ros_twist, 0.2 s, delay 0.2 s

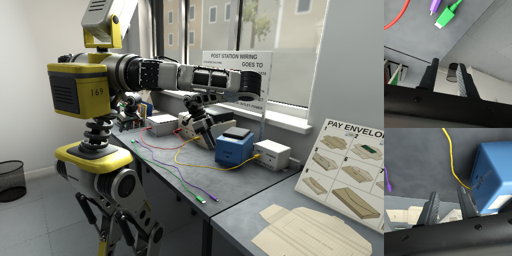R 291 -327 883, 5 -47 -88, 99 17 -3, 33. L 335 245 835, 5 49 -87, -99 11 0, 33. Base. Camera -534 -700 1248, 82 47 -31, 50 -86 2

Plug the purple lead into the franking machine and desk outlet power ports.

right_twist: {linear: {x: -0.030, y: -0.016, z: -0.076}, angular: {x: -0.05, y: -0.04, z: -0.40}}
right_gripper: {position: 0.033}
left_twist: {linear: {x: 0.000, y: 0.000, z: 0.000}, angular: {x: 0.00, y: 0.00, z: 0.00}}
left_gripper: {position: 0.033}
cmd_vel: {linear: {x: 0.000, y: 0.000}, angular: {z: 0.00}}
